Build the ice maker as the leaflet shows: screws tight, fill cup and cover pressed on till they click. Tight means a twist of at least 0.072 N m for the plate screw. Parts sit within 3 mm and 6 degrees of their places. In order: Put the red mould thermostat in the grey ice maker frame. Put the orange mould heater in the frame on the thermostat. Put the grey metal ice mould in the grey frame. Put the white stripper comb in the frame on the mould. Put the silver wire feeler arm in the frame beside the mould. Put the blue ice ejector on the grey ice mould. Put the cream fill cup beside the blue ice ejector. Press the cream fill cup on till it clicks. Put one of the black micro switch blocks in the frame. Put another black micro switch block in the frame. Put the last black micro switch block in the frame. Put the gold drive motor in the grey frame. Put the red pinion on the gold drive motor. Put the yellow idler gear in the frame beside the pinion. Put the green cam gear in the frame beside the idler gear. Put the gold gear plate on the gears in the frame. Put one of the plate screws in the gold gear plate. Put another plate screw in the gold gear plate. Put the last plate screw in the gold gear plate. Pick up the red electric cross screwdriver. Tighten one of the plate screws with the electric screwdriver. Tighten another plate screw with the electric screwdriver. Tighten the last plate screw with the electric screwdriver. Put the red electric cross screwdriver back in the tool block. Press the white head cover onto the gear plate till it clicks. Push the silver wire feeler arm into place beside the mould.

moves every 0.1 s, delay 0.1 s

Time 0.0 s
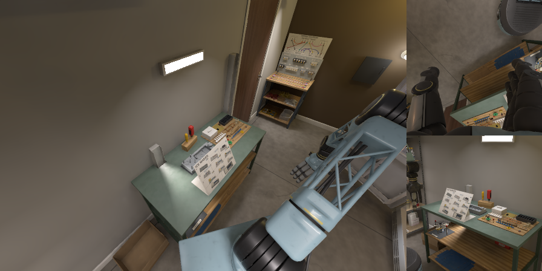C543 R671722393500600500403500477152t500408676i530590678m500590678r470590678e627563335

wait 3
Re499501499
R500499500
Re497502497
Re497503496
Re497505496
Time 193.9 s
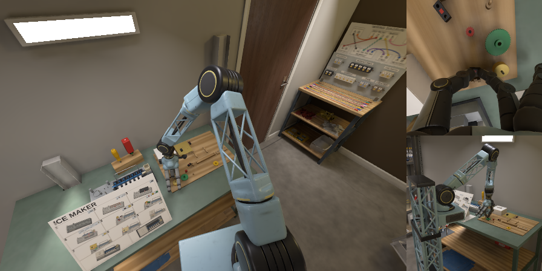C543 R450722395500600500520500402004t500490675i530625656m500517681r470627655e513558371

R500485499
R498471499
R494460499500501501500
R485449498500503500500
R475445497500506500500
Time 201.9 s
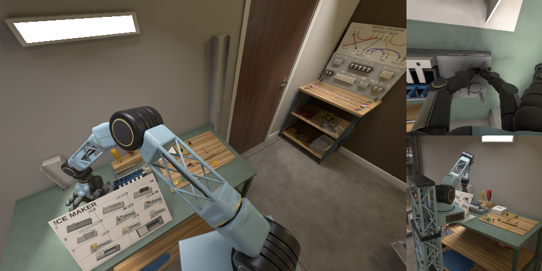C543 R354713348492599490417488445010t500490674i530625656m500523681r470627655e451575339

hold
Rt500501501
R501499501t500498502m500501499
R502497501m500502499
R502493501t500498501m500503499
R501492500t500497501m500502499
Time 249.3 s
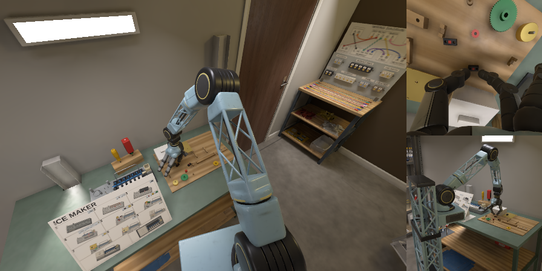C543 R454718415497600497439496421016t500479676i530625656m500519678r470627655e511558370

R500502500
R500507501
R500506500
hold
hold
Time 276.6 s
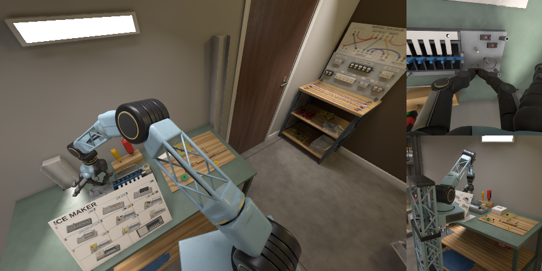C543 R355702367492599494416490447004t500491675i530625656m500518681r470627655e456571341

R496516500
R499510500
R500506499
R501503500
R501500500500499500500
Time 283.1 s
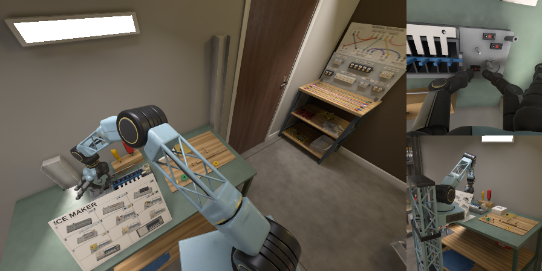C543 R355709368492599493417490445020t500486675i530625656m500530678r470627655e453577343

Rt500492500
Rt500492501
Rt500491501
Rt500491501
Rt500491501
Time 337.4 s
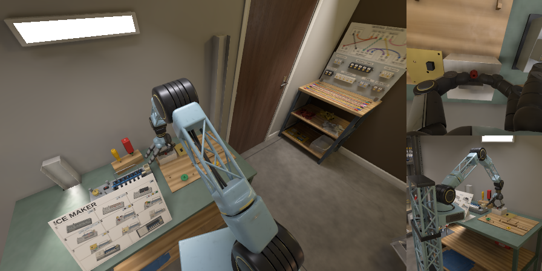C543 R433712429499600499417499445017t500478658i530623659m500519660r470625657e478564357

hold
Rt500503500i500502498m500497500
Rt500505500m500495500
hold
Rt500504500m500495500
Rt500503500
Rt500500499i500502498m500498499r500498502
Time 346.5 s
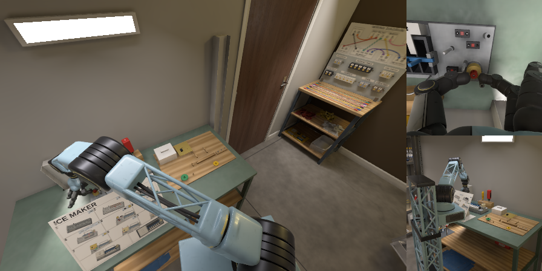C543 R342714360500600501416501445015t500480658i530617663m500518661r470620661e432587314

R501497500i500505496
R501491500i500504496
R500487500i500503497
R500486500i500501499r500501500e501493495
R500490500
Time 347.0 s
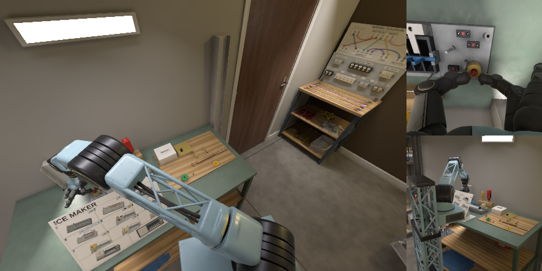C543 R342711360500600501416500445015t500480658i530624657m500518660r470624657e433585314

R500493499
R501496500
hold
hold
hold
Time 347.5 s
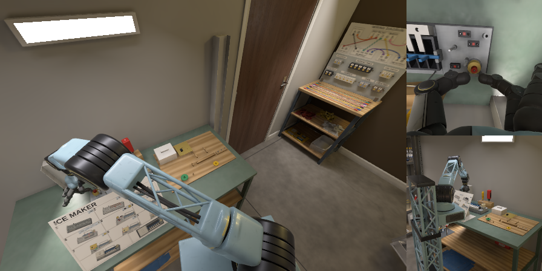C543 R342708360500600501416501445015t500480658i530625657m500518660r470625657e433583313

R501493501t500496500m500504500
R505485503t500493500m500507500
R518480510t500490500m500510500
R533481517t500490500m500509500
R548486526t500493500
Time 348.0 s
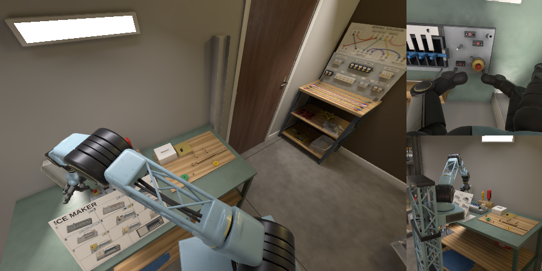C543 R347702362500600501417501445030t500473658i530625657m500526660r470625657e435579314

R557491532
R561496534
R562499535e528473517
R563500534e527477517
R563500534e528479519
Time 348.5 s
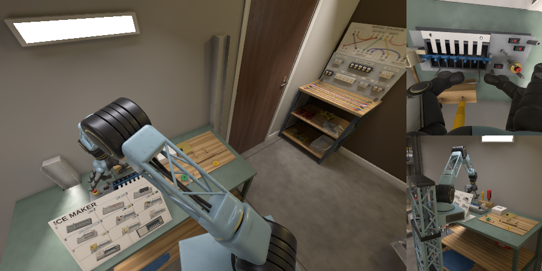C543 R375699378500600501417500445039t500467658i530625657m500530660r470625657e449561322

R563499534e529480520
R564499533e530482520
R564500530e530483519
R565500529e531484519
R565499528e531485518
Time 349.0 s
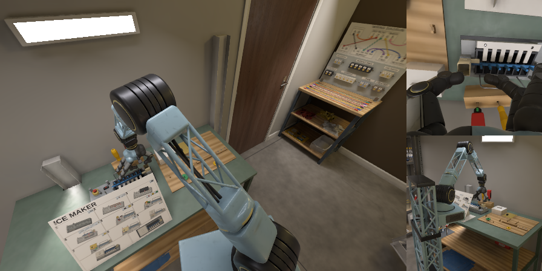C543 R411699395500600501417500445039t500467658i530625657m500530660r470625657e468549333

R567500526e532486517
R567499524e533487516
R568500522e533488516
R568499519e534488514
R566500517e533489513
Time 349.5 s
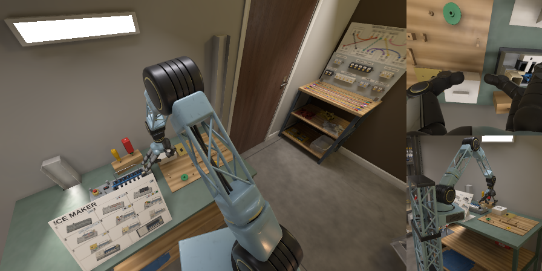C543 R441699406500600501417500445039t500467658i530625657m500530660r470625657e481544340

R559499513e530491511
R550500510e525493509
R536500506499500499500e517495506
R526500504e512497504
R522500504e511497503
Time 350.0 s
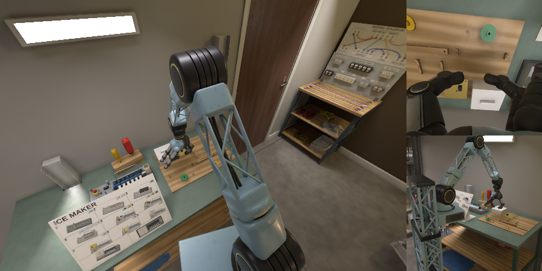C543 R466699412500600500417500445039t500467658i530625657m500530660r470625657e496539346

R527500504500500500500e513497503
R540501505
R552503507
R562506509
R567509510
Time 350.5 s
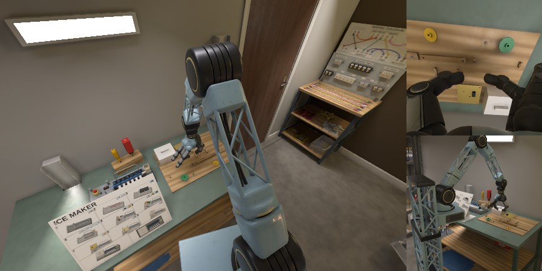C543 R486700414500600500417500445039t500467658i530625657m500530660r470625657e505537348

R567514510
R564520509e531509519
R553526508
R541530505
R526531503
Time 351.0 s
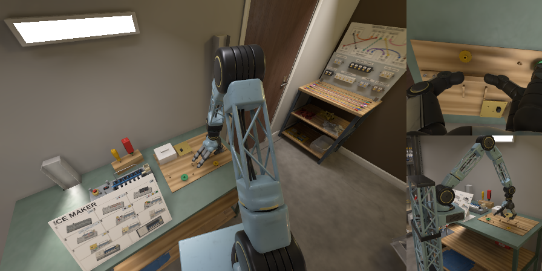C543 R516709419499600500417499445039t500467658i530625657m500530660r470625657e522540357

R516529502
R507523501
R503517501
R501511499
R500507500
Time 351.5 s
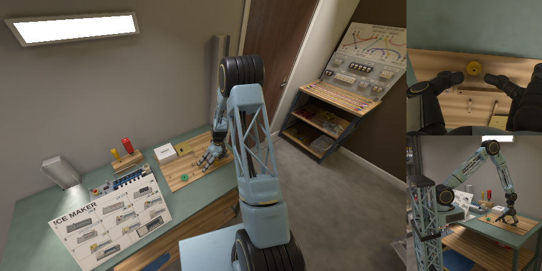C543 R522721419500600500417500445039t500467658i530625657m500530660r470625657e527549366

hold
hold
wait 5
R500501499
R500504499
R500506499
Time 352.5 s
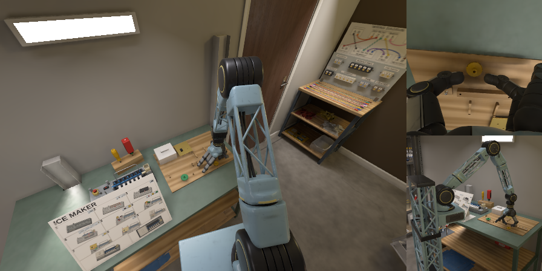C543 R522723419500600500417500445039t500467658i530625657m500530660r470625657e527550368

R500506499
R500505499
R500504499
R500504499
R500504500
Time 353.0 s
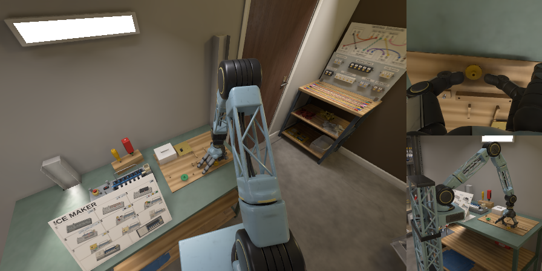C543 R522726419500600500417500445039t500467658i530625657m500530660r470625657e526552369

R500505500
R500505500
R500504500
R500503500
R500502500
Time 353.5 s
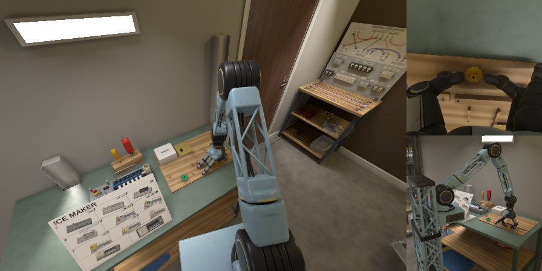C543 R522728419500600500417500445039t500467658i530625657m500530660r470625657e526554370

R500502499
hold
R500501499
R500501500
hold
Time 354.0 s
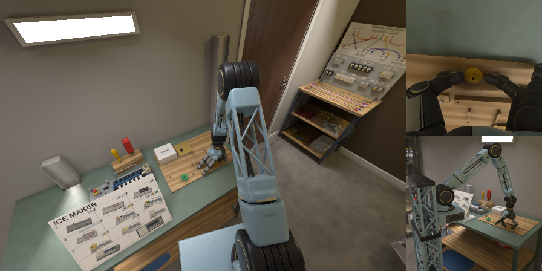C543 R522729419500600500417500445039t500467658i530625657m500530660r470625657e526554370

R500501500
R500501500
hold
hold
hold
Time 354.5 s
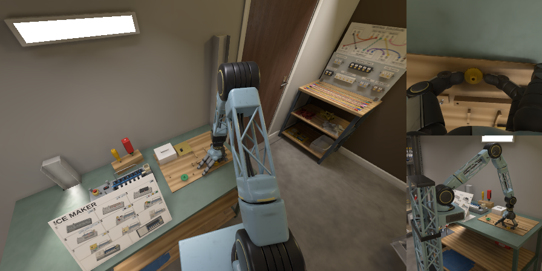C543 R522729419500600500417500445039t500467658i530625657m500530660r470625657e526554371

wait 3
Rt500506500m500497500
Rt500507500m500495500
hold
Rm500495500
Rt500499499i500499501m500498499r500499501
R500500500t500500499i500494505m500495498r500495504
Ri500493506r500492507
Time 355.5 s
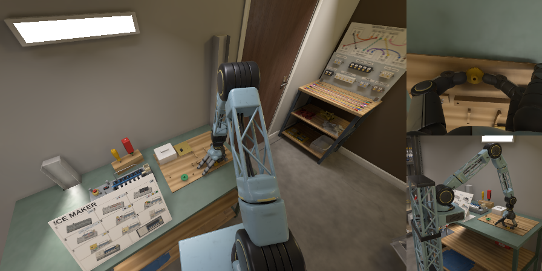C543 R522729419500600500417500445031t500473658i530624657m500527660r470625657e526554371

Rt500503499i500493506r500492506
Ri500492506r500492506
Ri500492506r500492506
Ri500492506m500496499r500492506
R501500500t500504499i500492506r500492505
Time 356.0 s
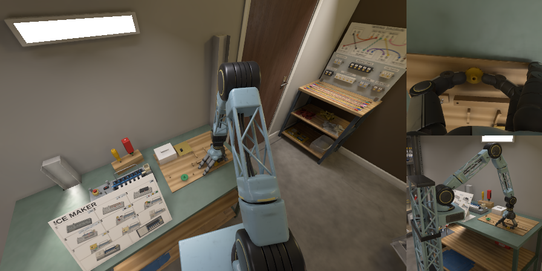C543 R522729419499600500417499445029t500472658i530616664m500525659r470616664e527554371

R500493500i500492505r500492505
R499485500i500494504r500492505
R495471500i500496502r500492505
R487460498i500495503m500495498r500493504e487473475
R472453496500499500500e480469469
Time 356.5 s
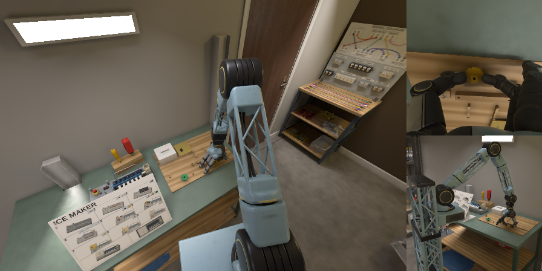C543 R521721418499600500417499445029t500473658i530608670m500525660r470605671e526547364

R457454493i500495503r500496502
R445461492499499499500
R438470491499499499500
R433480490500498500500
R433486490500498500500
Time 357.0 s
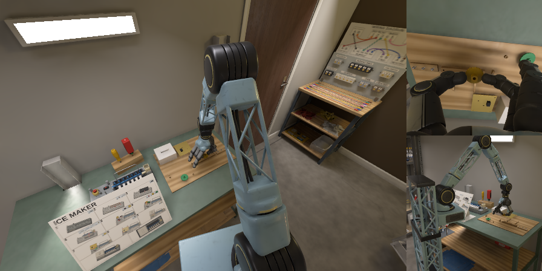C543 R499702415500600500417500444029t500473658i530603673m500525660r470601673e514537352

R436491490500498500500e466502486
R442495491e468504489
R454498493500499500500e476505493
R467498495500499501500e484504496
R476499497500499501500
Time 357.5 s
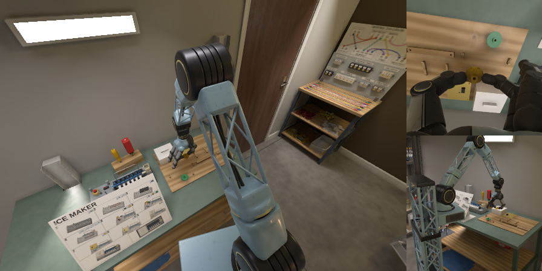C543 R468698411501600500419500441029t500473658i530602673m500525660r470601674e497538345

R479500496
R471501494500499500500
R460500492500498500500
R447500487500498500500
R438500483500498500500
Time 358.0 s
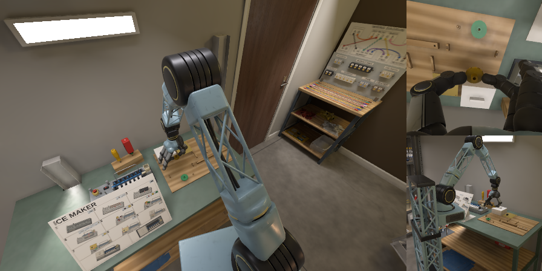C543 R454698408500600500420500440029t500473658i530602673m500525660r470601674e491540343

R434500478500497500500e466511485
R433500476500497501500e465512483
R434499473500498501500
R436500472500498501500
R437500471500498500500
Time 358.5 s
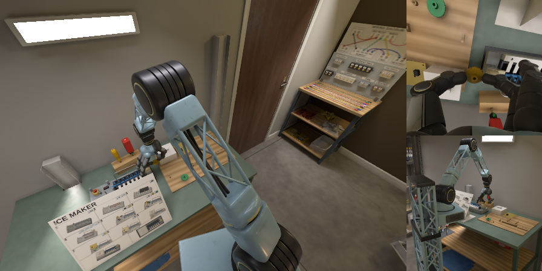C543 R422698398500600499422500437029t500473658i530602673m500525660r470601674e475546336

R437500469500497500500
R437499467
R438499466500498501500e469516479
R439500465500498501500
R439501464500498501500
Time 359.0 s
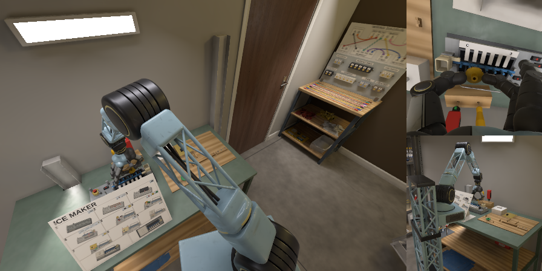C543 R390698382500600499425500434029t500473658i530602673m500525660r470601674e459553327

R440501465501498501500
R443501466
R449503469500498501500
R456507474
R466512481e479525489
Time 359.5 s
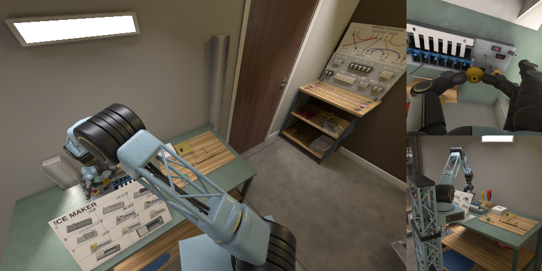C543 R361698365500600500427500432029t500473658i530602673m500525660r470601674e445565318

R475515485
R486516491
R495514497
R500510501
R500506500
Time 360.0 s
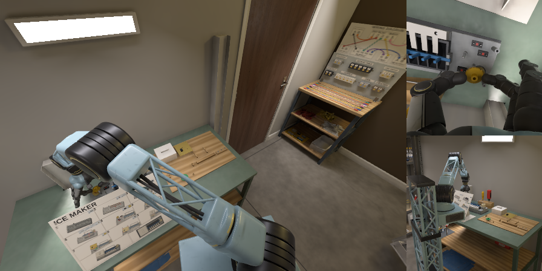C543 R349706358500600499427500431029t500473658i530602673m500525660r470601674e438575314

hold
hold
hold
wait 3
R500501501
R500503502
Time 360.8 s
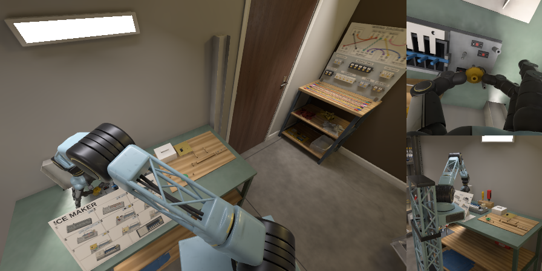C543 R349707358499600499427499431029t500473658i530602673m500525660r470601674e437576315

R500504503
R501505502
R501505500
R501505499
R500504500
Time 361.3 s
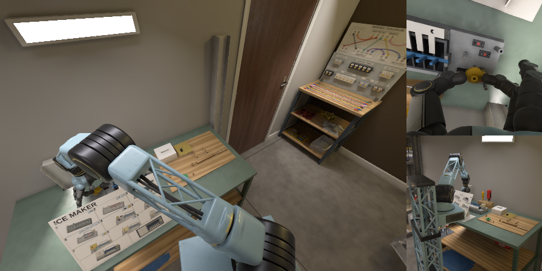C543 R349710359499600499427499431029t500473658i530602673m500525660r470601674e437577316

R500505500
R500505500
R500506500
R500505500
R501506500
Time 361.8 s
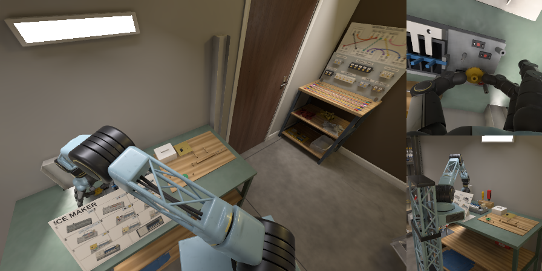C543 R349713359500600499427499431029t500473658i530602673m500525660r470601674e436579316

R501505500
R501505500
R500504500
R500503500
R500502500
